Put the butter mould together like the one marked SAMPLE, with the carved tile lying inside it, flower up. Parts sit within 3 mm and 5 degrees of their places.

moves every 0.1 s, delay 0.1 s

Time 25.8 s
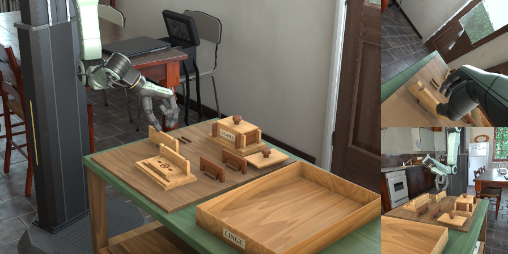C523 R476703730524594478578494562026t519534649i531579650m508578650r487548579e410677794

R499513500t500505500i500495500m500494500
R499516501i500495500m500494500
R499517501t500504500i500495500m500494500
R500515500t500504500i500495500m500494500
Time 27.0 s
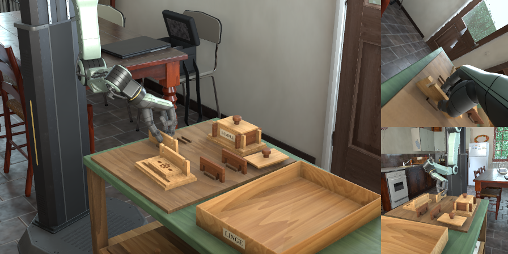C523 R476713730523595477578496563005t519542648i531566650m508566650r487549577e408678797

R500499500r500500497
R500493500i498487495r500500497
R500485499t503524491r500500497
R500477495m499487494r500501497
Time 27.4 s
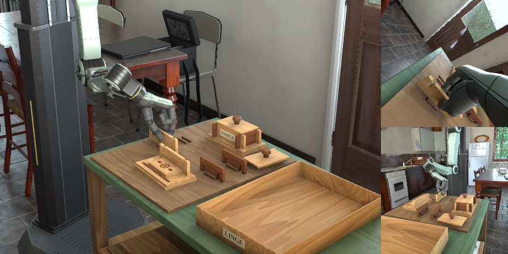C523 R476710730524595477578496563004t519543648i531567650m508566650r487548573e409678796

R500471489r500501497
R499470477499501500500
R498472465498501501500r500501497
R498477455498502501500
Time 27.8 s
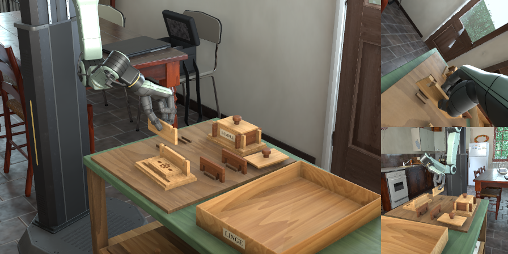C523 R475697720523594475578497562004t520543648i531566650m509566650r487549570e412676785

R498483448497502501500
R497490445497502501500r499502499
R497496445497502501500
R497503445496502501500
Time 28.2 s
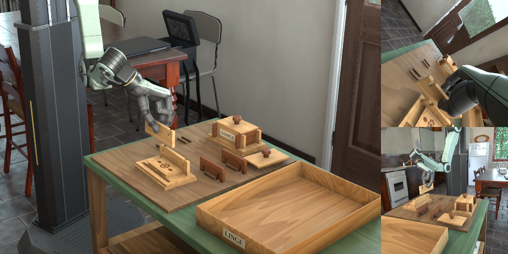C523 R474693696521594472580500560004t520543648i531566650m509566650r486552568e416668766

R497510448496502501500
R497516460497502501500
R498518473
R499516485498501500500
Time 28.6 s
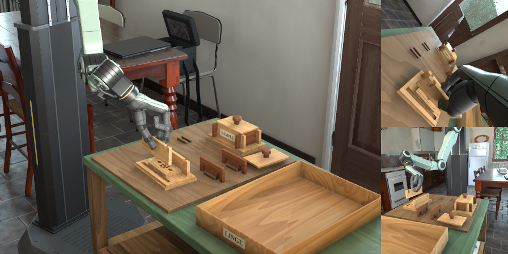C523 R473699677519593468581503558004t520543648i531566650m509566650r486552568e418662755

R500513494
R500509499
R500505500
hold
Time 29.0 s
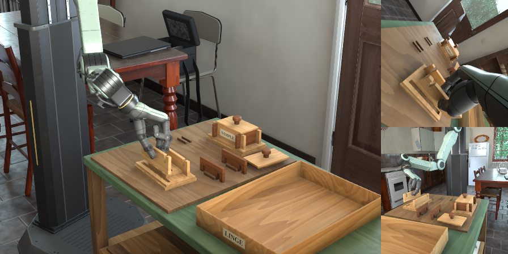C523 R473703676519592467582503557004t520543648i531566650m509566650r486552568e418662755

hold
R500500500
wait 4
R500505501498499501500
R500509501497499501500
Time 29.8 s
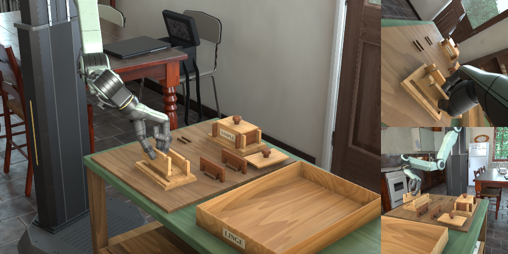C523 R473704675519592466582505558004t520543648i531566650m509566650r486552568e418662755

R501509501
R501508501
R500507501
R500504502
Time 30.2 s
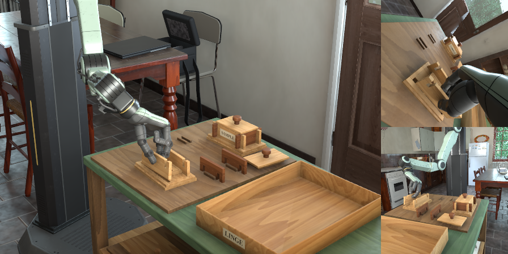C523 R473708676519592465581506558004t520543648i531566650m509566650r486552568e418663756

R499502503t504524491m498486493
R499501504
R499500505
R499500505501500499500
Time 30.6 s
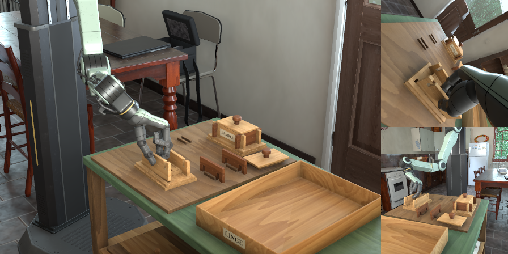C523 R473708677519592465581506558004t520543648i531566650m507566650r486552568e417664758

R497502503502500497500
R496503500503499496500
R496503499503500496500
R497502499503500497500
